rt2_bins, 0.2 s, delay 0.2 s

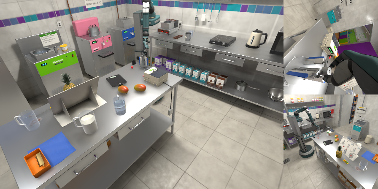R 211 -574 1081, -33 -41 -85, 77 -63 0, 11, tips 15 29 124, 15 64 125, 6 45 63. Base. Camera 1023 -2218 1823, -38 71 -59, 90 43 -5

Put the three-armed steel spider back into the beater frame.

0 128 128 127 128 128 128 255 128 128 128 128 128 128 128 128 128 128 128 128
